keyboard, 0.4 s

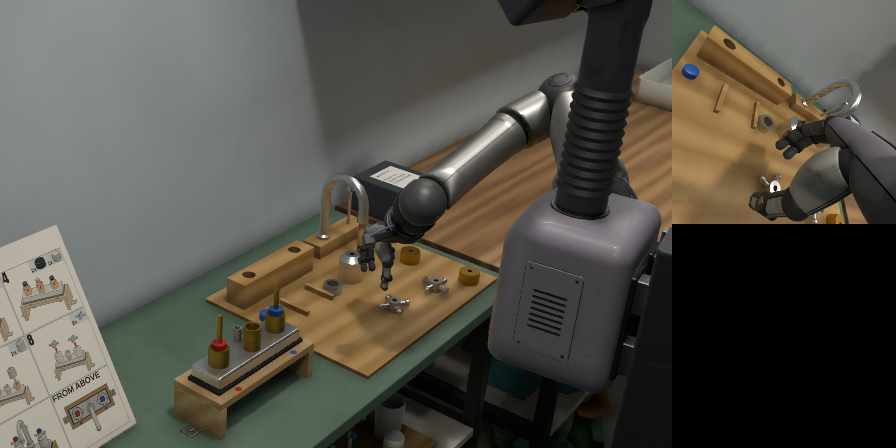R 123 819 1468, 0 100 2, -40 -2 91, 48, tips 12 9 104, 20 70 105, 5 69 105, -8 34 55. Base. Camera 928, 3 45 89, 100 -7 0

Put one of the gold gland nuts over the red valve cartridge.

> d65 f17 w61 k1 q4 x1
